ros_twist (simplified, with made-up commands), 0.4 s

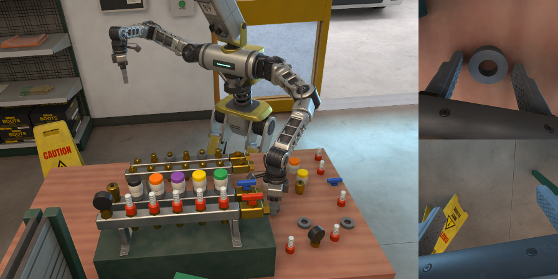R 320 -440 1099, 0 0 -100, 65 76 0, 110. L 516 475 865, 0 0 -100, -91 -41 0, 59. Base. Camera 1384 872 1759, -67 -51 -54, -58 81 -5

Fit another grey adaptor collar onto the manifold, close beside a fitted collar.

right_twist: {linear: {x: 0.000, y: 0.000, z: 0.000}, angular: {x: 0.00, y: 0.00, z: 0.00}}
right_gripper: {position: 0.110}
left_twist: {linear: {x: 0.001, y: 0.000, z: -0.006}, angular: {x: 0.00, y: 0.01, z: 0.00}}
left_gripper: {position: 0.033}
cmd_vel: {linear: {x: 0.000, y: 0.000}, angular: {z: 0.000}}
